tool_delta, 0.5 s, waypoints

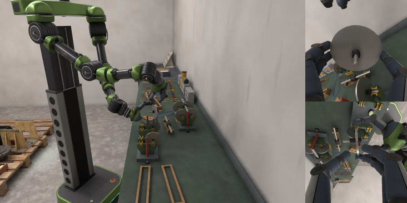R 16 412 1125, -13 88 45, -96 0 -28, 22, tips 0 -20 146, 12 19 147, -12 19 147. L -4 498 1165, 96 1 27, 18 74 -65, 93, tips 0 55 145, 12 -55 147, -12 -54 147. Base. Camera 1600, -1 35 94, 100 2 0

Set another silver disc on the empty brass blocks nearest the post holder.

R501503550496500500500t500500500i500500500m500501500 L501499500500500500485t500479500i500515501m500514501 B500500500
